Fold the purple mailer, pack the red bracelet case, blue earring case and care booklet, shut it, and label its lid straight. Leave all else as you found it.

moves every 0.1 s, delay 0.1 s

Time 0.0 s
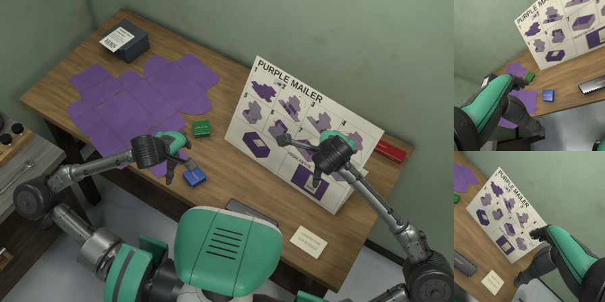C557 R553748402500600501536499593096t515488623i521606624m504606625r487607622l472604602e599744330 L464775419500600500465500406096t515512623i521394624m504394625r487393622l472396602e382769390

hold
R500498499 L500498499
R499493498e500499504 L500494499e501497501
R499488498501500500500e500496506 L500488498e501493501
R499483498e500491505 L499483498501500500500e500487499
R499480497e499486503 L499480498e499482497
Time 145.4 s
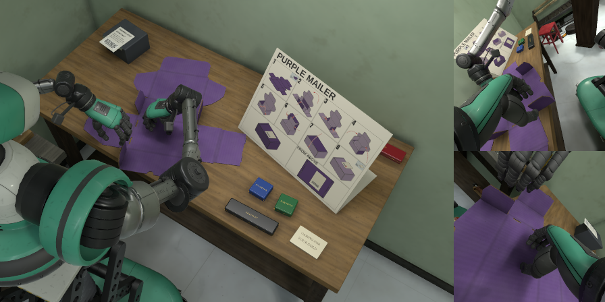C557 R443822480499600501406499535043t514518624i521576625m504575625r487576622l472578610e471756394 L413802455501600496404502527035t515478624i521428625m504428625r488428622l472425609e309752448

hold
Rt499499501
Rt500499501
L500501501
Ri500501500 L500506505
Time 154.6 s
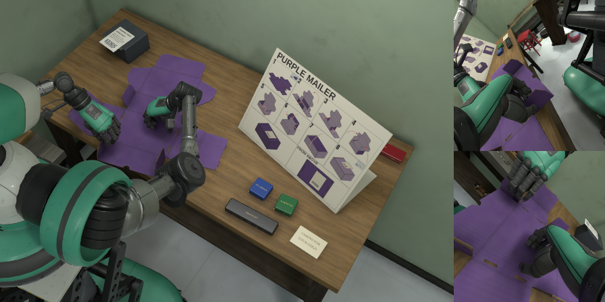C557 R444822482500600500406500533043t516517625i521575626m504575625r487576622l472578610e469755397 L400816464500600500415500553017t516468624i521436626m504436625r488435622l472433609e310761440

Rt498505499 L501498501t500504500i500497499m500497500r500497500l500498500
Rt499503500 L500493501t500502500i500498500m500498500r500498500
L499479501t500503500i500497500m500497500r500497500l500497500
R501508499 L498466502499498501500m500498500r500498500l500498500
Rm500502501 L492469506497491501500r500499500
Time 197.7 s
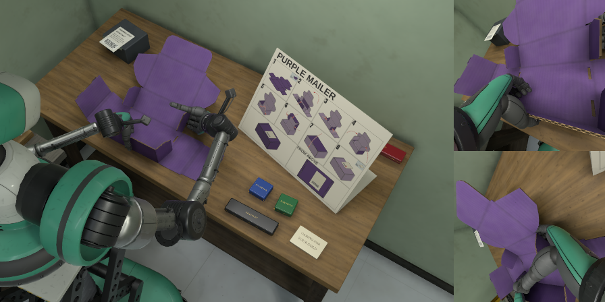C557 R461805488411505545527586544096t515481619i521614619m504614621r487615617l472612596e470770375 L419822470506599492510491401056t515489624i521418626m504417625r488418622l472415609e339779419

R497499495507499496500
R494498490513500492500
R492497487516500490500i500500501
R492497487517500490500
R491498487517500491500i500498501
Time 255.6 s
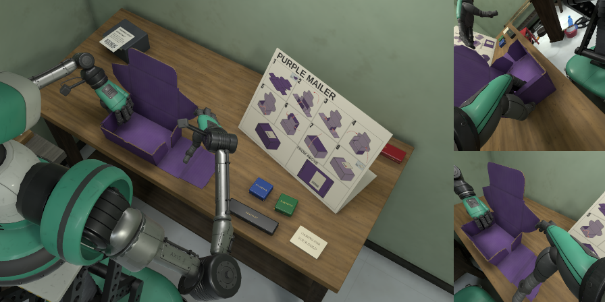C557 R471789449447584511520500598096t514466608i521627609m504629609r487629605l470623586e489760336 L407820488499600501420499560003t516460622i526442624m506442623r488442621l472441609e332759448

R502511506502508517500t501512507i499495503m500496501r500495504l501498503
R502510506503508518500t501523512i499488506m500493503
R502511506503508518500t501526512i499486506m500492503r500496503l501497503 Li496517492
R503511506502508517500t501525509i500487505m500492503
R502511506502508517500t501519506i500492504m500494503r500497503l500499501
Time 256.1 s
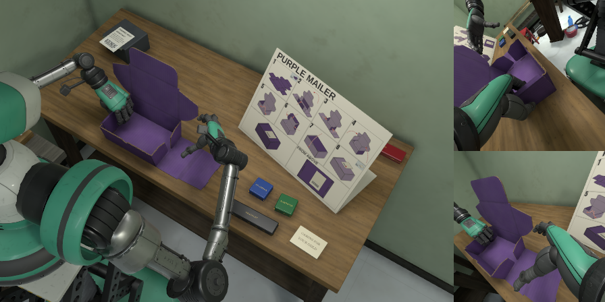C557 R472794453426563524533504594096t516488620i520615615m504621613r488624610l471619591e482766335 L407820488499600501420499560003t516460622i522441624m507442623r488442621l472441609e332760448

R502511507503509517500t499474489i501513496m500505500r500499501l500499501 Li500519492
R502511506502509517500t499474491i501511498m500503502r500496503l500498502
R501511506502508517500t499480493i500505500m500501503
R501511507503508517500t500496498i500497503m500497503r500495503l500497502
R498511508503508517500t500501500i500496503m500495503r500497502
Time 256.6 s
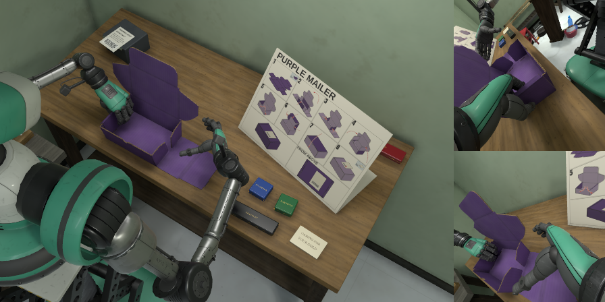C557 R472799457414535538544512589096t515477617i521619616m504620616r488619614l472615594e473773338 L407820488499600501420499560003t515460622i520441624m507442623r488443621l472441609e332759448

R495512509502508516500t500506503i500496502m500498501r500497502l500498502
R487512512502506513500t500519507i500489504m500495502
R479511515501504509500t500501501i500498501m500498502r500499501
R474508515500503505500t500505501i500496502m500498501
R474506514t501518503i500490503m500494501
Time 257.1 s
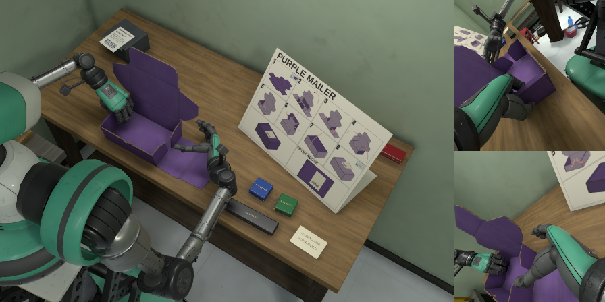C557 R467804463413511549550521584096t515488621i521610621m504615620r488615617l472612597e462778343 L407820488499600501420499560003t515460622i520442624m507443623r488443621l472441609e332759448

R476503513500500500500t500497499i500501500m500499501 Lt502470484
R479500512t500488496i500507497m500502500
R480500511i500509497m500503500
R482499510
R488499506
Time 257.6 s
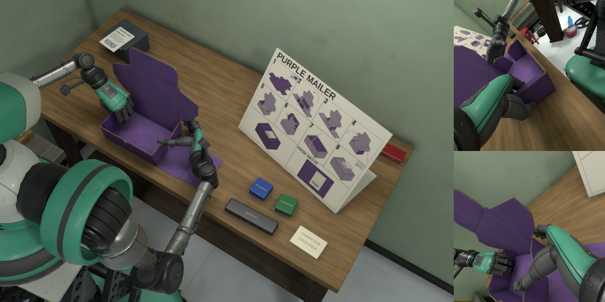C557 R455806470414509550550522584096t515482619i521613620m504614621r488615617l472612597e457780347 L407820488499600501420499560003t515460622i520442624m507443623r488443621l472441609e332759448

hold
hold
hold
R498503498505501496500t500497499i500502498m500503498r500502498l500502498
R496505496510502493500i500503498r500503498l500503498e487503497
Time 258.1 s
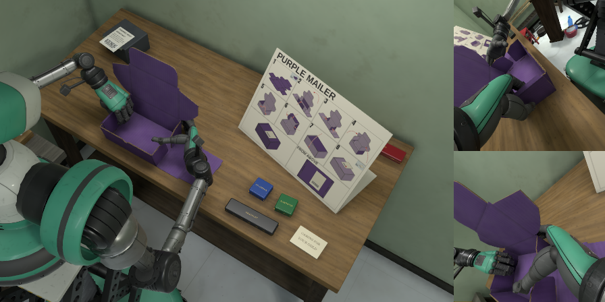C557 R452806471414510550551521584096t515480618i521614620m504614621r488615617l472612597e456781347 L407820488499600501420499560003t515460622i520442624m507443623r488443621l472441609e332759448

R495507494513503493500t498496498i500505497m500504497r500504497l500504496e487503496
R496507494512502493500i500504497m500503498r500503498e489503498
R497505497507501495500t497497498e492502499
Rt489498498i501501499e495501500
Rt487498498
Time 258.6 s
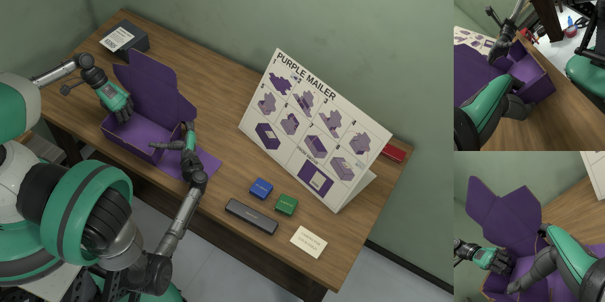C557 R450808469417510554555502584096t526475616i520620615m504619617r488620614l472616593e451782346 L407820488499600501420499560003t515460622i520442624m507442623r488442621l472441609e332760448

Rt485499498i502500500
Rt486499499
R499504498502500498500t484499498i502499501 L501501500t503471485r501503499
Rt484498498 L501501499t502474487i500515493m498516490r501502499
Rt482498498 L502500499t501481492i500511495m498514492r500501500
Rt481498498i502499501 L502500498t500487495i500507497m497511494
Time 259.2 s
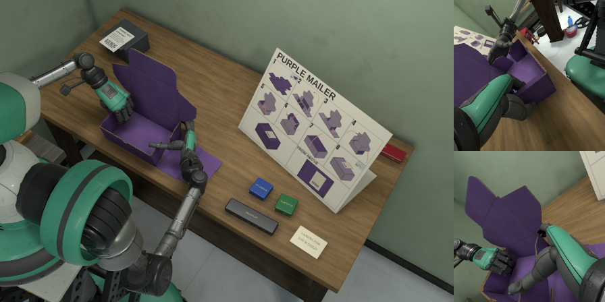C557 R450807469417510555555502583096t523475615i521620615m504619617r488620613l472616593e451782346 L407820488499600501420499560003t516460622i521442624m508443623r488443620l472441609e332760448

Rt481500498 L503500498t500495498i499502499m499503498r499500500
Rt485502500i501497502m500498501r500498502l500499501 L504500498t500499499i499499500m502499500r500499500l500499500
R499506497504500497500t492506503i500496502l500499502 L504499498t500500499i499498500m502498500r500498500l500498500
R498506495505499496500t494520508i500488505m500493502r500496503l500497503e496501500 L504499498t500500499i500497500m501497500r501497500l500497500
R498506494505499496500t495535509i500480507m500489503e498500499 Li500498500m501498500
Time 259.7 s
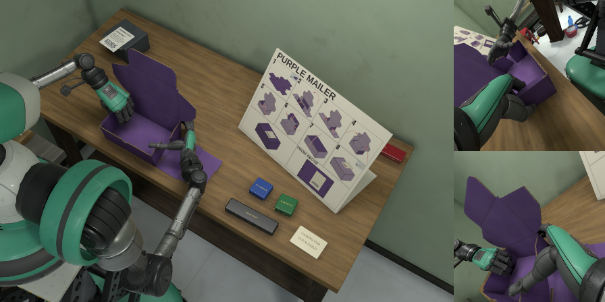C557 R450807469417510555555502583096t523476616i521618617m504618618r488618615l472615594e450782346 L408820487499600501420499560009t515465623i521441624m507442623r488442621l472440609e332760448

R498505495505500497500t495539506i500478506m500488503r500496502l500496503e498500499
R497504496505500497500t494531502i500482504m500491502r500495503l500495504e497500499 Lt499503502i500497502m498497502r499496501l501496500
R497502497505500498500t496519499i500484504m500488504r500492504l500493506e498501500 Lt500499501i500498501m497497502r499499501l501500500
R499500498t494461493i501520495m500508500r499500500l499500500 Lt501490497i500503499m497500500
Rt495450490i501524493r500503498l500502498 Lt501484495i500506498m499503499r500502499
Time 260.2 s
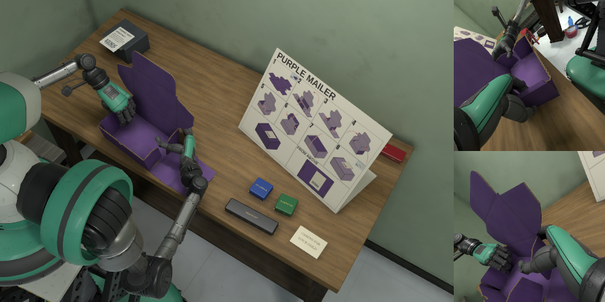C557 R450810467417510556555494583061t519522624i520594625m504602623r488611619l472609599e451782344 L409820486500600501420499560017t515469624i521436625m506437625r488437622l473436610e333760448

Rt497458490i501525491r500504498l500504497 Lt501491497i500502499m499501499r500502499
Rt500479491i500505498l500504497 Lt500497499m500501500
Rt502498499i500496502 Lt500501501i500499501r500501500
Rt501507503 Ll500502499
Rt500510504 Lm500500501
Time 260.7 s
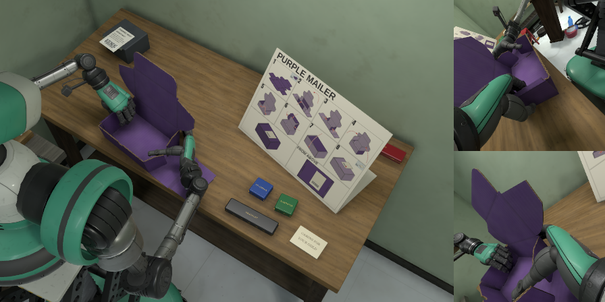C557 R450810467417510555555493583096t515471615i521616619m504612621r487614618l473609599e450782344 L409820487500600501420499560010t515464623i521439624m504438625r487437621l473437610e333760448

Lt500499500r500501500l499500500
Ri500499500 Lt500499500m500501500l500499500
L499500500t500499500i500499500
R500500499500500499500 L499501501t500500499
L498502501499500499500t500500499
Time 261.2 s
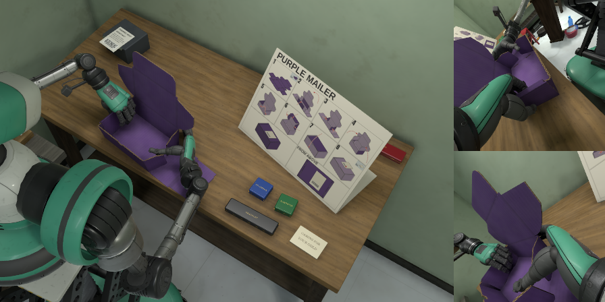C557 R450810467417510555555493583096t515481619i521612620m504613621r487614618l472609599e450782344 L409820487500600501420499560013t515466624i521438625m504438625r487437622l473437609e333760448

L499501500
hold
Lt500500501
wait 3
L498501500
hold
